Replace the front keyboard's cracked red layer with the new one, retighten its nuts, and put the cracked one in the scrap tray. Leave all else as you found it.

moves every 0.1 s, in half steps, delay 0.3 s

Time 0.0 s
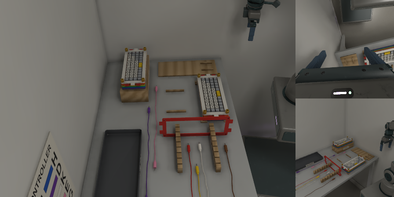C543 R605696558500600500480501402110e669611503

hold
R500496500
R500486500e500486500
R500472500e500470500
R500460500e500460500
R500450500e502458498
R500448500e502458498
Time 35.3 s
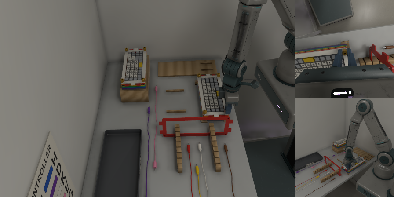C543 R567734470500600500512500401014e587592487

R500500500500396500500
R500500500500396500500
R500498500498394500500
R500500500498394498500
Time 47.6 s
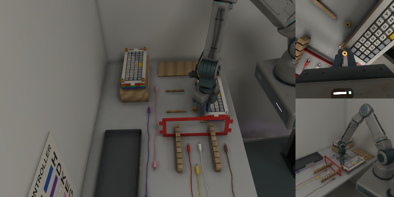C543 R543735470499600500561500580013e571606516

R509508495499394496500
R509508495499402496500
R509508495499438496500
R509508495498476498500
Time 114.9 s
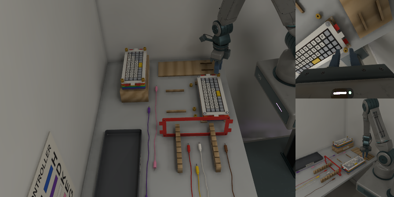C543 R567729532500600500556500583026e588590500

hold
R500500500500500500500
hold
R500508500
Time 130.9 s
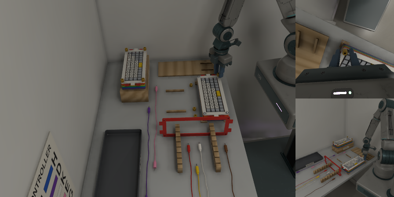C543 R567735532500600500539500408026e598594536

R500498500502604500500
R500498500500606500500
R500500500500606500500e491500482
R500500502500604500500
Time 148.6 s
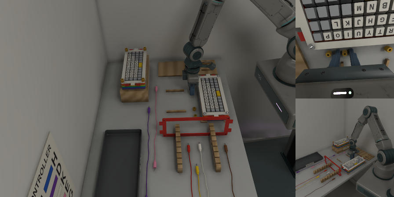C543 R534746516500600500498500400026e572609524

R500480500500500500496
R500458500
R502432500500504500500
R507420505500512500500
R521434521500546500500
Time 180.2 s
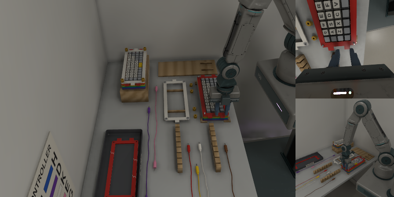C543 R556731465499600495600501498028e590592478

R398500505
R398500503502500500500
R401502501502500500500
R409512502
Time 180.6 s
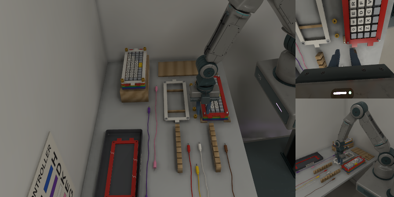C543 R535731465500600497600500499028e582598475

R425522501502500500500
R455530501e468538487
R484532502
R500522500
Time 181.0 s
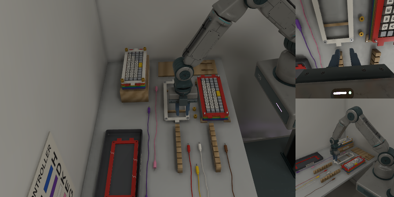C543 R516733466500600499600500499028e572607475

hold
hold
hold
hold
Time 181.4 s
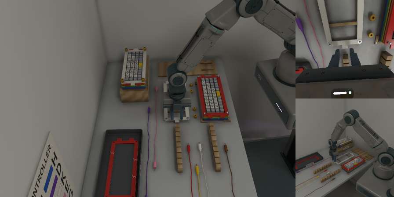C543 R514738466500600499600500498028e569611473

R500510500
R502520502
R502524502
R502520500
R500518500
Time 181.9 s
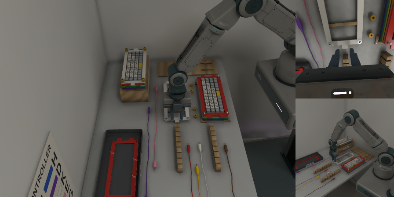C543 R514739466500600499600500498028e568612473

R500514500
R500508500
hold
hold
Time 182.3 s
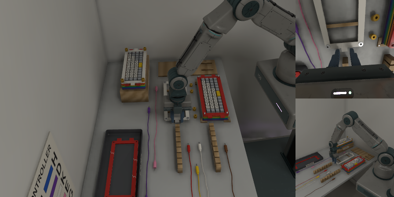C543 R514743466500600499600500498028e567614473

R500500500500500500472
hold
hold
hold
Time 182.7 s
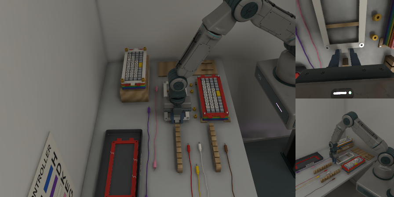C543 R514744466500600499600500498028e566614473

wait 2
R500494500
R500488500
R500486500
R502486500
hold
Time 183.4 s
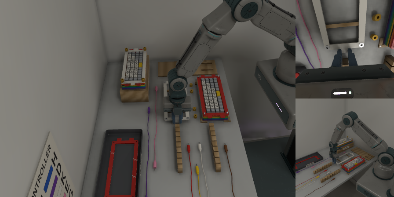C543 R514743466500600499600500498017e567614473

R500496500
hold
hold
R500484502
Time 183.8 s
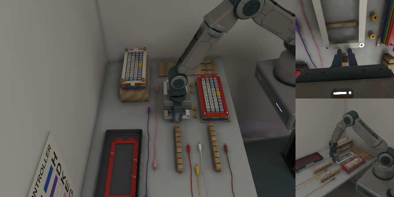C543 R515741466500600499600500498017e568612473

R502468500
R508450499
R520442499
R546456501
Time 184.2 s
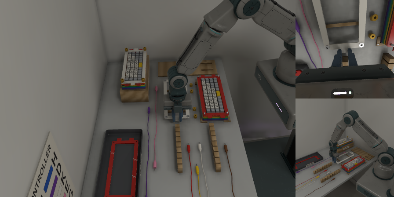C543 R514740466500600499600500498017e568612474

R573478499
R585494497
R589498497
R589500499
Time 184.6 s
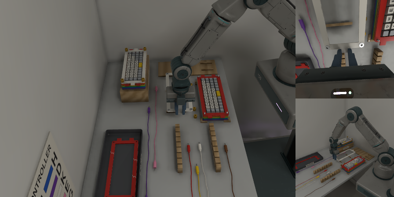C543 R519730466500600499600500498017e576603475

R587498499502500500500
R579500498e540476490
R569500498e532482491
R553506500e519490495
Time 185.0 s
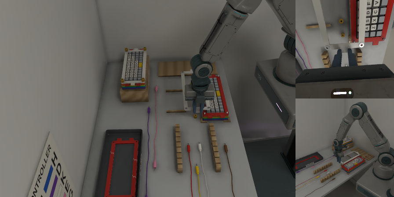C543 R538729465499600499600501499017e585596475

R536512501e507498495
R518520499
R506522499
R500516500
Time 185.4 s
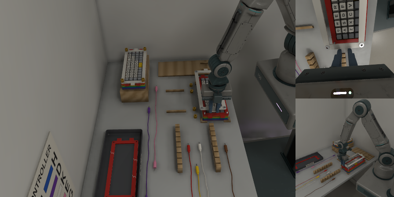C543 R553729465499600500600501499017e592592474

hold
hold
hold
R500500502
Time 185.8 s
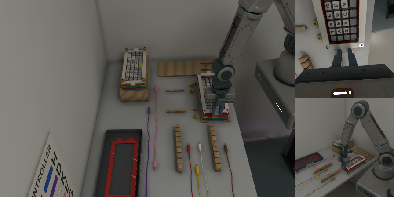C543 R555733465499600499600501498017e589594473

R500502502
R502506500
R500508500
R500510502
R500510502
R500512500
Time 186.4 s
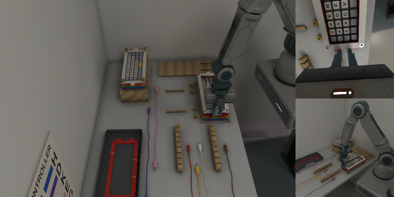C543 R555734465499600499600501499017e589594473

R500510500
R500506500
hold
hold
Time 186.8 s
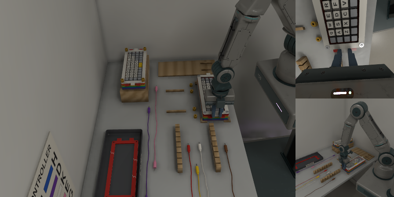C543 R555737465499600499600501498017e586596472

R500500500498500500511
hold
R500500500500500500500
R500500500
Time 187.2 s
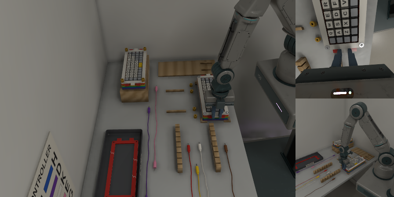C543 R555737465499600499600501499019e586596473

hold
hold
hold
R500480500
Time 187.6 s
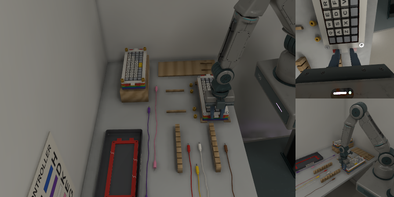C543 R555737465499600499600501499028e586596473

R497462504500506500500
R481458519500532500500
R462466539500562500500
R446480552500588500500
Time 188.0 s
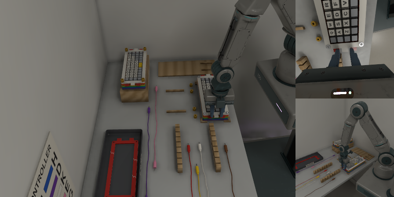C543 R555733466499600499600501497028e589593474

R438494561500600500500
R438504563500604498500e468526485
R440510560500604498500
R455530544500600500500
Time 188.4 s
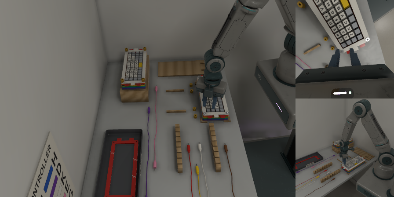C543 R545729476499600499581500442028e589593475

R471550528502592502500
R486554514502572502500
R497544504500548500500
R502524500500524500500
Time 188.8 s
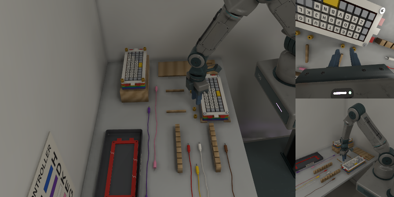C543 R535735485500600500521500402028e579602471

hold
hold
hold
R502510500
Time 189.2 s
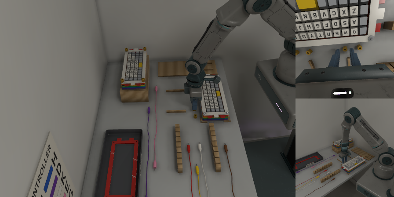C543 R534741486500600500498500400028e575606469

R504520499
R504524499
R502522500
R500512500
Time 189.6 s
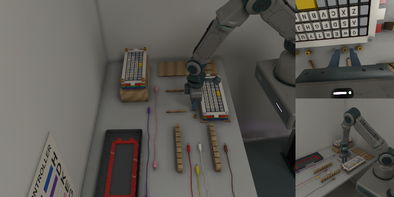C543 R535743486500600500498500400028e574607469

hold
R500500500
hold
R500500500500500500472
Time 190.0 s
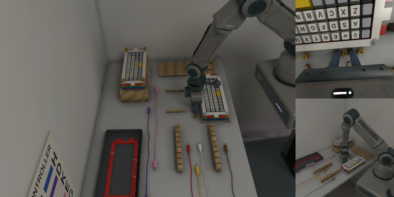C543 R535746486500600500498500400028e572609470

hold
R500500500
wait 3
R500482500500482500500
R500460500500460500500
R502436498500434500500e541454512
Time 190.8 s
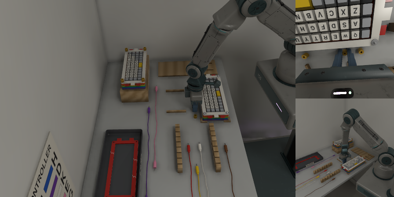C543 R535746486500600500498500400014e572609470

R505426497500416498500e550448520
R513438492500404498500e546452527
R526460490500398498500e538462532
R535482483500394498500e526472530
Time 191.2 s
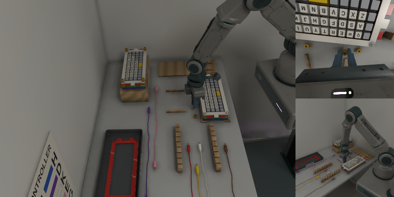C543 R535736485500600500534500406014e580600473

R539496480500394500500e518480527
R539500480500396500500
R539500480500396498500
R541500480500396498500
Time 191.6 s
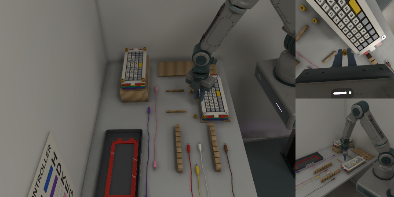C543 R540729483500600500585500447014e585595478

R542500478498396500500
R542500478498396500500
R539500480500396498500
R539500480500396498500
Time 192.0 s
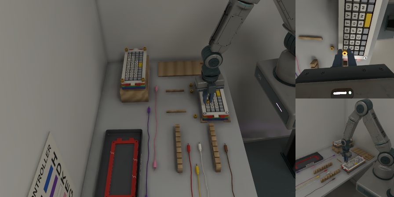C543 R550729478500600500595500532014e589591485

R542500478500396500500
R541500480498396500500e511494506
R539502480498396500500e507496505
R531508484500400498500e497502508
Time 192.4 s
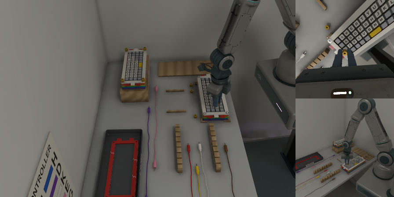C543 R558729474500600500545500589014e591589488

R522512491500410498500e483508518
R509514495500430500500e476512527
R502512498498452500500e476512525
R502508500498474500500e485508516
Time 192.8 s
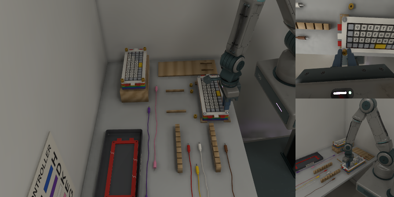C543 R565729470500600500480500598014e592589489

R500504500500492500500e495504505
R500500500e500502502
hold
hold
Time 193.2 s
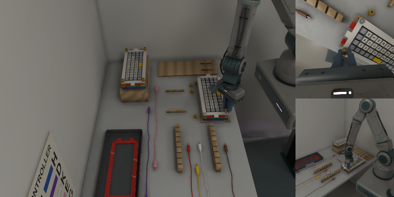C543 R566732470500600499444501583014e587591494

R502504500
R504508501
R502510500
R500510500
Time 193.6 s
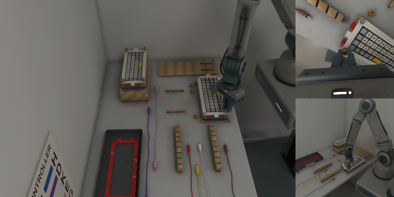C543 R566732470500600500444500583014e587591494

R500510500
R500508500
hold
hold
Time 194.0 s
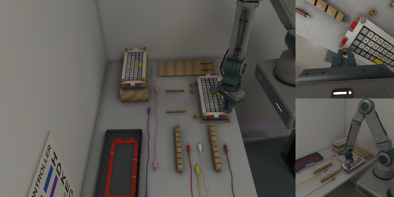C543 R567734470500600500444500583014e586592492

R500504502500506500500
R500504502500518500500
R500504502500552500500
R500504502502586500500
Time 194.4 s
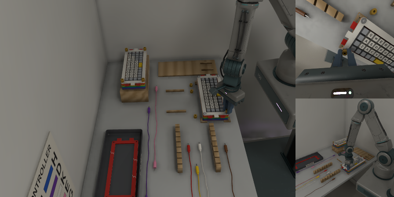C543 R567734470500600500444500583014e585592492

R500504500502602500500
R500504500500606500500
R500504500500608502500
R500504500502608502500
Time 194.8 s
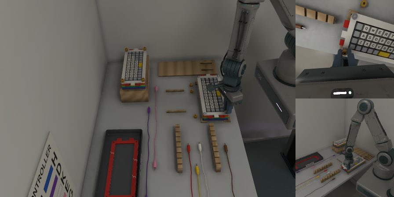C543 R567734470500600500486500599014e587592488

R500504500500608500500
R500504500500608500500
R500504500500608500500
R500504500500608500500
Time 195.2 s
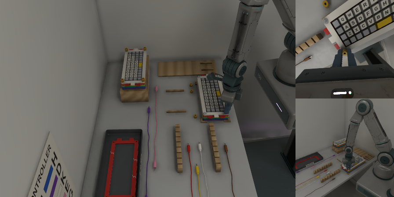C543 R567734470500600500560500580014e589591482

R498504500500608500500
R498504500500608500500e507504467
R498504500500608502500
R498504500502606502500
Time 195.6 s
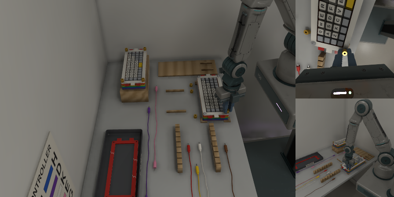C543 R567734470500600500599500514014e591591478

R498504500500606502500
R498504500500608502500
R498504500500608502500
R498504500500608502500
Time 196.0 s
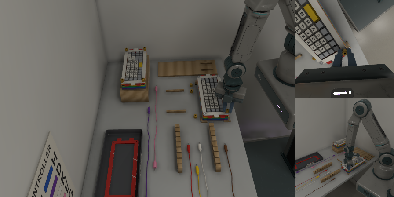C543 R567734470500600500585500448014e593592473

R498504500500608502500
R498504502500608502500
R498504502500608502500
R498504502500608502500
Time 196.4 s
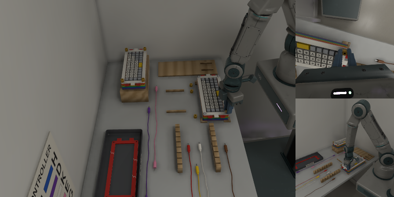C543 R568735470500600500514500401014e595593466

R498504502500608500500e513516455
R498504502500608500500
R498504502502608502500
R500504502500608502500
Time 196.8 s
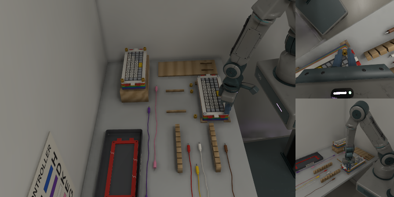C543 R568735469500600499440500420014e598594458

R500504502500608502500
R500504502500608502500
R500504502500608502500e514522458
R500504502500608502500
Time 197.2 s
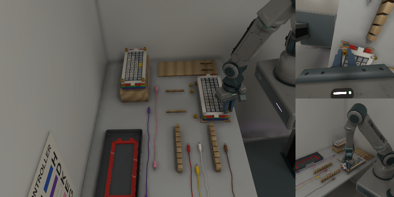C543 R567735469500600499401500487014e602597451

R500504500500608502500
R502504500500608502500
R502504500500606500500e511522465
R502504500500600500500
